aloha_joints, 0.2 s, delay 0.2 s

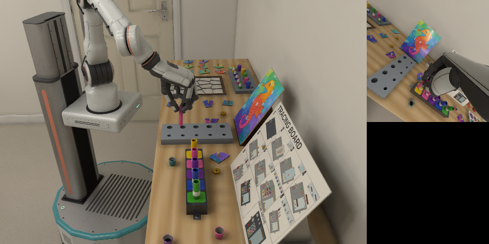R joints 45 7 99 20 77 -106, 527 -265 220, 4 2 -100, 91 41 5, 1, tips 22 55 176, 34 77 178, 9 78 178, -14 60 80, -31 60 73. Torso joints 435. Base. Camera 833 -1225 766, -25 82 -52, 96 28 -2
[0.788, 0.123, 1.730, 0.347, 1.336, -1.854, 0.01, 0.022, 0.055, 0.176, 0.034, 0.077, 0.178, 0.009, 0.078, 0.178, -0.014, 0.060, 0.080, -0.031, 0.060, 0.073, 0.435, 0.000, 0.000, 0.000]

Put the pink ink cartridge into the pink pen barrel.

[0.796, 0.371, 1.444, 0.341, 1.363, -1.853, 0.00, 0.022, 0.065, 0.173, 0.033, 0.073, 0.177, 0.009, 0.073, 0.175, -0.014, 0.061, 0.079, -0.031, 0.060, 0.073, 0.435, 0.000, 0.000, 0.000]
